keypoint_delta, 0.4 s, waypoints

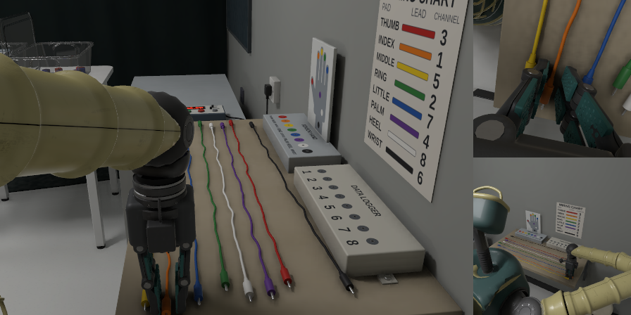R -93 401 498, 0 100 0, 99 0 12, 20. Base. Camera 1219, 0 38 92, 100 0 0

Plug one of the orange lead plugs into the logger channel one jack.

R500503500520499502480499497 B500500500
